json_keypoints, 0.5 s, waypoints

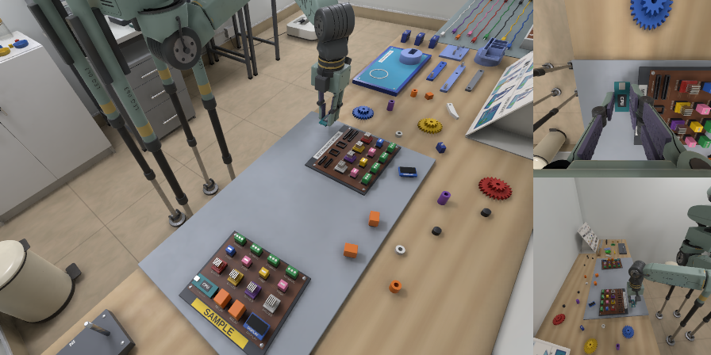R 619 156 65, 1 0 -100, 100 -5 1, 23. Base. Camera 931 -441 570, -47 47 -75, 78 61 -10
{"arm": {"points": [618.2, 156.9, 184.6, 597.4, 157.4, 64.5, 640.2, 155.3, 64.7]}, "base": [0.0, 0.0, 0.000]}

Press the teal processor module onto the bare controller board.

{"arm": {"points": [693.4, 160.3, 194.7, 676.8, 160.8, 74.7, 709.8, 159.2, 74.7]}, "base": [0.1, 0.0, 0.000]}
